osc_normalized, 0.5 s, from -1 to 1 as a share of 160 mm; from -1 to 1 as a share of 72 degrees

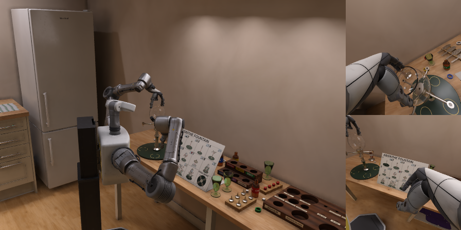R 304 -228 1122, -17 40 -90, 93 37 -1, 22, tips 14 24 134, 16 78 135, 7 47 79, -11 43 71. L 412 381 1176, -1 -2 -100, -88 -48 1, 92, tips 10 3 134, 26 -105 135, 6 -105 135, -11 -44 71. Base. Camera -147 -1698 1782, 30 91 -30, 95 -30 3

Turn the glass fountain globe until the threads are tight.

[0.001, -0.006, -0.001, 0.000, 0.000, 0.000, 0.57, 0.000, 0.000, 0.000, 0.000, 0.000, 0.000, 0.000, 0.000, 0.000, 0.000, 0.000, 0.000, 0.005, -0.007, 0.001, 0.005, -0.003, 0.486, -0.64, 0.008, -0.020, 0.000, 0.000, 0.027, 0.000, 0.000, 0.032, 0.000, 0.000, 0.000, 0.000, 0.000, 0.000, 0.000]
